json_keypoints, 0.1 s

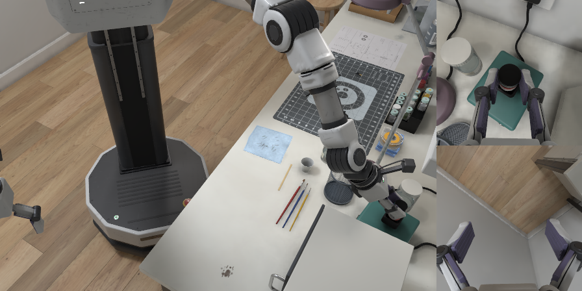R 680 -247 277, 0 0 -100, 0 100 0, 96. L 713 599 120, 30 66 -68, 91 -42 0, 29. Camera 1133 33 941, -65 17 -74, 24 97 1
{"right": {"points": [679.9, -246.8, 396.9, 679.7, -305.0, 277.0, 679.7, -189.0, 276.8]}, "left": {"points": [676.0, 518.8, 202.4, 735.0, 588.3, 120.5, 690.2, 608.8, 120.5]}}

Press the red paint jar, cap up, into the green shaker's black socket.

{"right": {"points": [679.9, -246.8, 396.8, 679.8, -304.9, 276.9, 679.8, -188.9, 276.8]}, "left": {"points": [675.9, 518.9, 197.1, 721.6, 594.5, 115.3, 703.3, 602.9, 115.3]}}
